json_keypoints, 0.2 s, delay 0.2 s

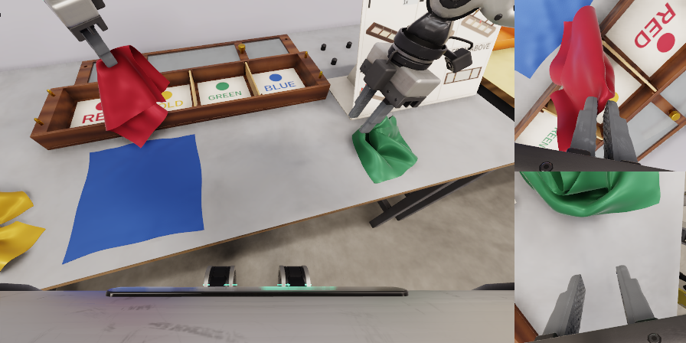R 416 -212 113, -4 17 -99, -97 -26 0, 34. L 502 290 193, 21 7 -98, 70 68 20, 9. Base. Head 0 58. Camera 109 0 406, 53 0 -85, 0 -100 0
{"right": {"points": [421.4, -232.2, 230.9, 442.4, -205.2, 112.8, 390.1, -219.2, 112.7]}, "left": {"points": [476.9, 281.7, 310.4, 512.2, 299.7, 196.2, 491.9, 280.2, 190.5]}, "base": [0.0, 0.0, 0.000], "head": [-0.001, 1.013]}

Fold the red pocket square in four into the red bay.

{"right": {"points": [421.4, -232.1, 231.0, 442.5, -205.2, 112.8, 390.1, -219.1, 112.7]}, "left": {"points": [492.5, 336.0, 307.5, 536.3, 354.7, 196.7, 517.1, 341.9, 189.6]}}
